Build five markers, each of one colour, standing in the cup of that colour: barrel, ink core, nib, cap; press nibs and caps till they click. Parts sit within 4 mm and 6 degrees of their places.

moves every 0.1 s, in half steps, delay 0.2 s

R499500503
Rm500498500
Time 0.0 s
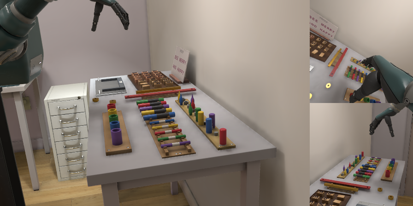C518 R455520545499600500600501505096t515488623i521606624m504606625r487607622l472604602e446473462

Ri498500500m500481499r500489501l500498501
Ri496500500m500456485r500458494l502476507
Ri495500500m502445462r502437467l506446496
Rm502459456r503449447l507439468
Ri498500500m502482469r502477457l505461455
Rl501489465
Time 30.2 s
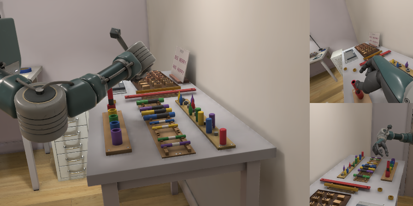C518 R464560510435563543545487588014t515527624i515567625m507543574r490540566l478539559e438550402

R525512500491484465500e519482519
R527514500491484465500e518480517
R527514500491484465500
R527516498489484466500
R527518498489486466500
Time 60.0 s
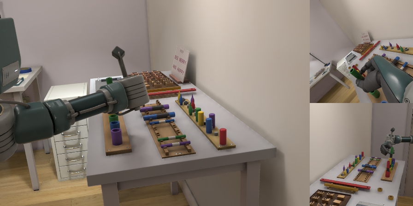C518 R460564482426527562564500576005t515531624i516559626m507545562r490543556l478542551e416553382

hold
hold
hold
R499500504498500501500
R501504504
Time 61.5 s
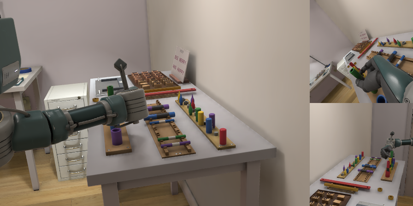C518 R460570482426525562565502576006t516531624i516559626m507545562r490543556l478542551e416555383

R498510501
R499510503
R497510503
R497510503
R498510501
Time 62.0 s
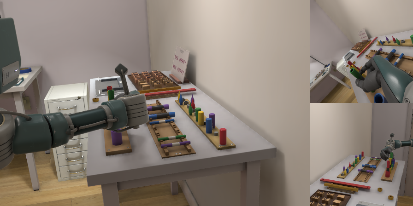C518 R460573482426525562565502576006t516531624i516559626m507545562r490543556l478542551e416557384

R498510501t500508498i501493498
R499510503t500503499i500498499
R499510503t500499500i500501500
Ri500501500
Rt500498500i500501500
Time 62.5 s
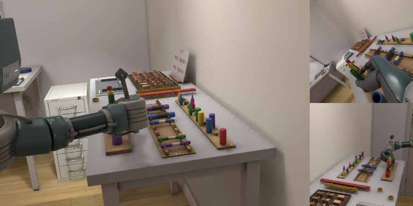C518 R460576482426525562565502576006t515531624i516560626m507545562r490543556l478542551e416558385

Rt500498500i499502500
Rt500494500i499507500m500500502r500499501l500499501
Rt500496500r500499502
Rt500498500m500499507r500498506l501498505
R498498501t500504500i501497499m499499510r500498510l501498508
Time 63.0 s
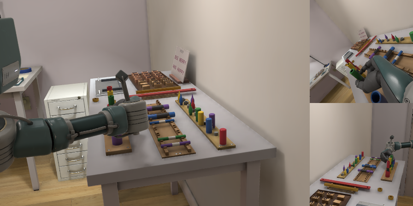C518 R460577482426525562565502576012t515527624i515563626m507545563r490543556l478542551e416558384

R505488496t500504500i501495499r500499508
R515474489t500507499i501491498m500500503r500500502l500500502
R522470483497496490500t500502500i500499500m500500502r500500501l500500501
R525472479493490479500t500503500i500499500m500500501e522476503
R524478484490486470500t500499501i500502501
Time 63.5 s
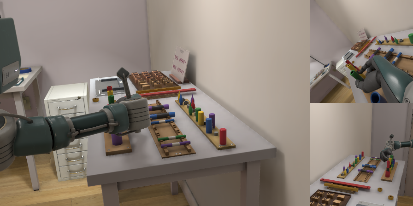C518 R462574481426525562565502576009t515529624i516563625m506544573r490540565l478539559e416557384

R523486486492484467500t500501500i500499500
R520492485491484465500t500499500i500501500
R522494484491484465500i499501500
R526494481489484466500
R527496481489484466500
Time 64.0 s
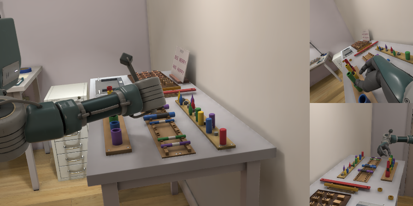C518 R470570475430551550553491584007t515531624i516562625m506543574r490540566l478539559e423552387

R529498480491484465500
R529500480491484465500
R531502478491484465500e518480509
R531502478491484465500
R531504478489484466500
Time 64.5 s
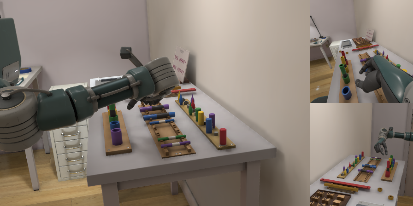C518 R479571469444575535535484592008t515530624i515563625m506544574r490540566l478539559e429547390

R531506478489484466500
R528506476491484465500
R528506476491484465500
R527508479491484465500
R526510481491484465500
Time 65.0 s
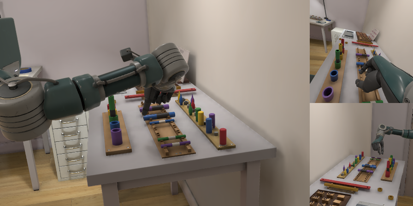C518 R488574461467592521516483597008t515530624i515563625m506544574r490540566l478539559e431544392

R524510482489484466500
R522510483488484464500
R518510484491484465500
R514512485491484465500
R513512488491486465500e487498485
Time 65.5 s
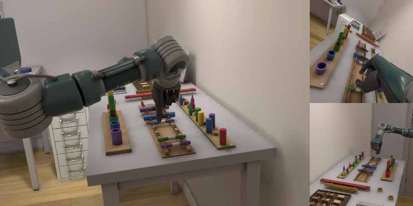C518 R497577455496599510496490599008t515530624i515563625m506544574r490540566l478539559e431544391

R510514491492486469500e487498485
R506514494493488477500
R503514497495492485500
R500508500497496490500
R498502501
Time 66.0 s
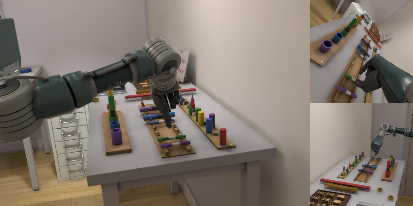C518 R501581452522597504482500598008t515530624i515563625m506544574r490540566l478539559e428544388

hold
hold
R499508504503500501500
R502518506
R501532504
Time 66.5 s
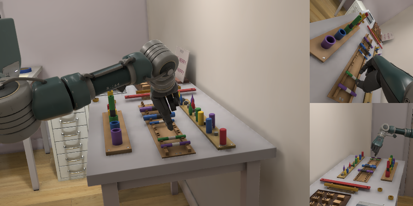C518 R501582452525597504481501598008t515530624i515563625m506544574r490540566l478539559e427544387

R499540504502500499500
R499536503
R499524503
R499512503
hold
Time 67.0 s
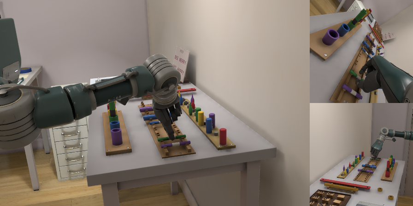C518 R502590453524597506481499598008t515530624i515563625m506544574r490540566l478539559e427548389

hold
Rt500503500i500498500
Rt500505500i501496500
hold
Rt500504500i501496500
Rt500504500i500496500
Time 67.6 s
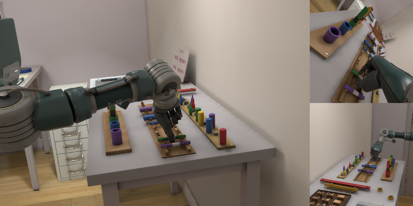C518 R502591453524597506481499598004t515533624i516561625m506544574r490540566l478539559e427549389

Rt500504500i500496500
Rt500500499i500499500
Rt500504498i500496498m500500499r500500499
Rt500509497i501491497m500500497r500500497l501500497
Rt501510497
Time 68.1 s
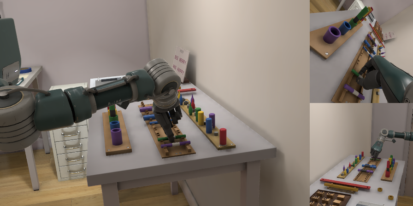C518 R502591453524597506481499598000t515536624i516558626m506544574r490540566l478539559e427549389

R498496501i501492497m500500497r500500497
R496482501i501491497m500500497r500500497l501501498
R497468503501502504500m500500497l501501498
R496464508503506516500m500500497r500500497l500500498
R494466513506512525500m500500497r500500497l500500498
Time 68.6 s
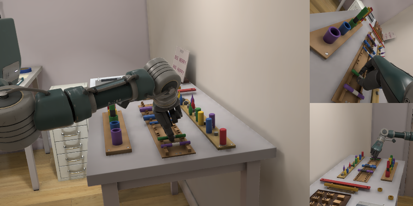C518 R502590453524597506481499598000t515537624i516557625m506544570r490540562l479539556e427548388

R490470516508516531500
R487470517508516533500m500500497r500501498l500501498
R483470520509516535500
R482468523509516535500m500500497r500501498e514490512
R478466524509514535500e512490511
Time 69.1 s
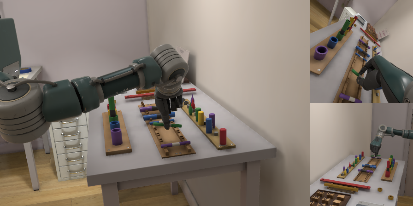C518 R499582455503600510493491599000t515537624i516557625m506544566r490540558l479540553e431546392

R476466524511514534500m500501498r499501499l500501499e509494508
R473468528511516534500
R472468530508516533500
R468466531508514533500r500502499
R468466531509514535500
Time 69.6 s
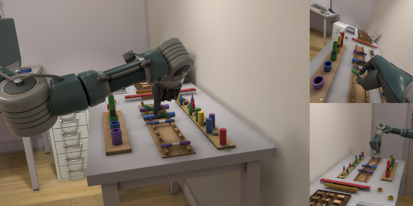C518 R492572463470593521514482597000t515537624i516557625m507545563r490542556l478542551e433544394

R468470531509516535500
R466470532508516533500
R463470529508516533500
R463474529511516534500
R462476527511516534500
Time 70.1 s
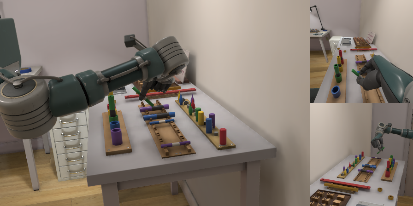C518 R482563471447578534533482593000t515537624i516557625m507545563r490543556l478542551e432545393

R462478527509516535500e482504485
R464480524509516535500e479502481
R463484522508514533500
R464488520508514533500
R466490517511516534500
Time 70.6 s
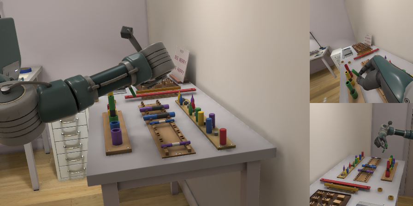C518 R472556478431554549551488585000t515537624i516557625m507545563r490543556l478542551e426547388

R464496513510516532500
R463500510508514531500
R466504507505510522500
R470506505504506513500
R482504502
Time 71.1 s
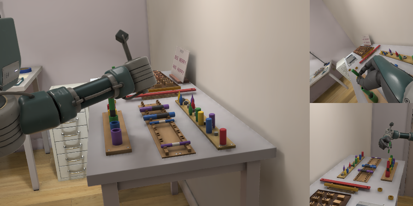C518 R463554482426529561564499577000t515537624i516557625m507545563r490543556l478542551e418550382

hold
hold
hold
hold
R497502503498500501500
R497506503
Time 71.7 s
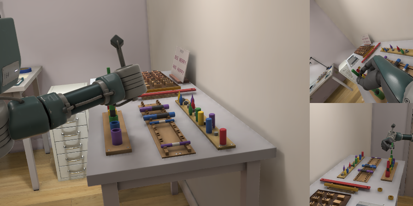C518 R460555482426525563565501576000t515537624i516557625m507545563r490543556l478542551e416550381

R497510503
R497510503
R499510503
R498510501
R498510501
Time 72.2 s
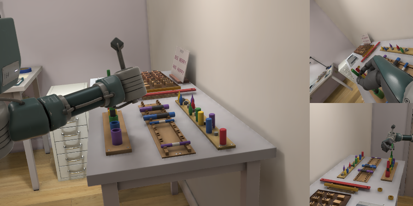C518 R460557482426525563565502576000t515537624i516557625m507545563r490543556l478542551e416551382

R496510501
R497510503
R499510503
R499510503
R499510503
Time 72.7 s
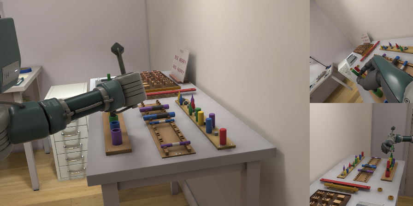C518 R460560482426525563565502576000t515537624i516557625m507545563r490543556l478542551e416552382

R497510503
R496510501e499498498
R498510501
R498510501t501506498i501493497
R499510503t500502499i500498499
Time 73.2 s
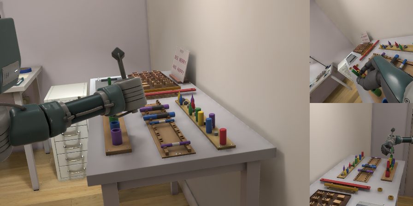C518 R460563482426525563565502576000t515537624i516557625m507545563r490543556l478542551e416553382

R499508503t500499500i500501500
Rt500499500i500501500
Rt500498500i500502500
Rt500498500i499502500
Rt500497500i499504500
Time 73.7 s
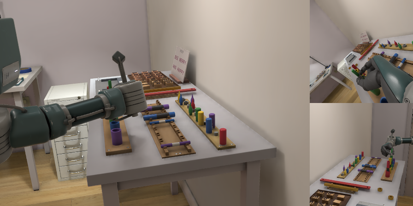C518 R460565482426525563565502576001t515535624i516559625m507545563r490543556l478542551e416553382

Rt500497500m500499503r500498502l500499502
Rm500500504r500499504l501497503
Rt501498500m500499508r500498507l501498505
Rl500499503
R498496501t500495501i500503500m500501504r500500504l500500502
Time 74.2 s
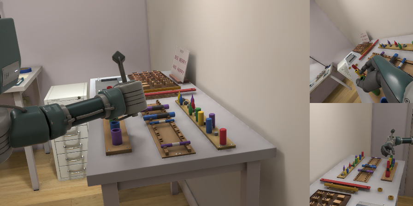C518 R460565482426525563565502576007t515532624i515563625m507544567r490541560l479539554e416553382

R501482497i500505500m500500502r500500502l500500502
R507470496499498498500t500496500i500504500m500500502r500500502
R512470498496494487500t500498500
R514476504492490475500m499500502r500500502l501500502
R513484508492486469500r500499501
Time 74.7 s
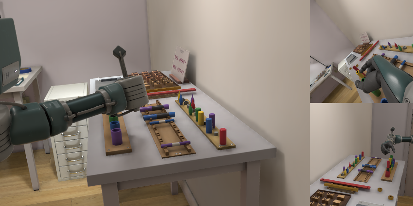C518 R462560481426528561564500577014t515527624i515567625m507544572r490541565l478539557e417552382

R514492510491484465500r500499501
R516498512491484465500l500500501
R519500513491484465500e532486521
R519504515491484465500
R519506515491484465500
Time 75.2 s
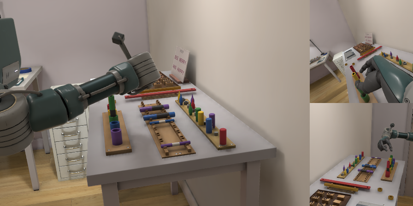C518 R467559483431555548550488586015t515526624i515568625m506544574r490540566l479539560e426549388

R522510516491484465500
R523510518491484465500
R524514517489486466500
R524516517489486466500
R523516518491484465500
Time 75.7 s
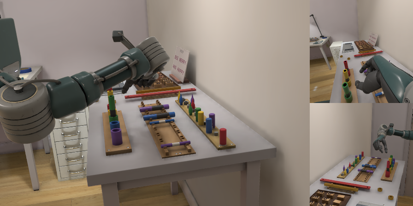C518 R474563486447578533532482593015t515526624i515568625m506544574r490540566l479539560e433547395

R523516520491484465500
R523518520491486465500
R523518518491486465500e516490518
R520520517491484465500e513490515
R518520517491484465500
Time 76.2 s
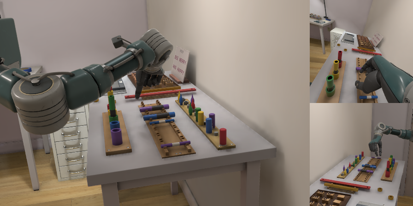C518 R482569490471594520513483598015t515526624i515568625m506544574r490540566l479539560e438545401

R518520517491484465500
R516520516491484465500
R513520515491484465500
R510520512491486465500
R507520510492486467500
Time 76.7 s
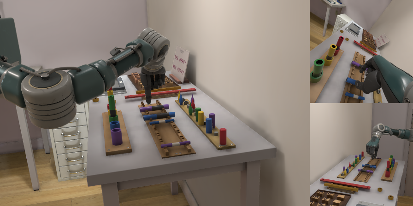C518 R488575494500599510493490599015t515526624i515568625m506544574r490540566l479539560e441544404

R505520509492486469500
R504518507495490477500
R504514505495494485500
R501508502
R497502503
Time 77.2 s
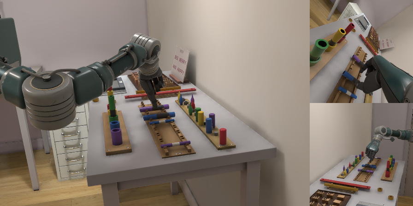C518 R491580495523597505482499598015t515526624i515568625m506544574r490540566l479539560e441546404

hold
hold
R498508501
R497520499
R497534499500498500500
R498540501e495510497
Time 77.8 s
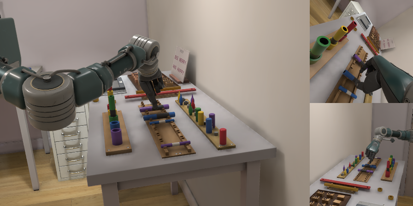C518 R491581495524597505481499598015t515526624i515568625m506544574r490540566l479539560e440546404

R497536503e496510499
R498524501499500498500
R498512501
hold
hold
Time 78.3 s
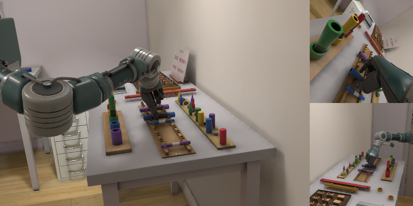C518 R491590495524597505480500598015t515526624i515568625m506544574r490540566l479539560e439549404

Rt500503500i499498500
Rt500506500i500496500
Ri500495500
Rt500505500i500495500
Rt500505500i500495500
Rt500502500i500497500
